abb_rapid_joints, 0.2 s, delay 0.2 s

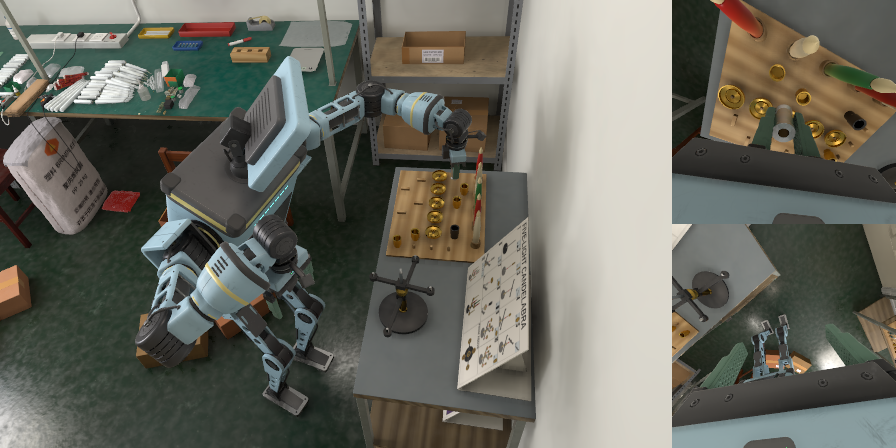R joints 142 51 -83 110 -60 111 -108, 390 -246 413, 0 0 -100, -10 -99 0, 110. L joints 103 74 -83 80 -92 87 -144, 481 560 140, 0 0 -100, 50 -87 0, 25. Torso joints 444. Base. Camera 950 -772 1445, -41 54 -73, 86 49 -12
T_ROB_R: MoveAbsJ [142.0,51.2,-82.8,110.3,-60.2,110.6,-108.4], vmax, fine, tool0;
T_ROB_R: g_MoveTo 110.0;
T_ROB_L: MoveAbsJ [102.7,73.8,-83.0,80.2,-92.5,87.5,-143.7], vmax, fine, tool0;
T_ROB_L: g_MoveTo 24.6;
Set_torso [444.0];
Set_base [0.0,0.0,0.0];

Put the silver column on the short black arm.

T_ROB_R: MoveAbsJ [142.1,51.3,-82.7,110.3,-60.2,110.7,-108.4], vmax, fine, tool0;
T_ROB_L: MoveAbsJ [107.2,70.1,-83.6,92.6,-91.6,91.8,-130.2], vmax, fine, tool0;
T_ROB_L: g_MoveTo 15.2;
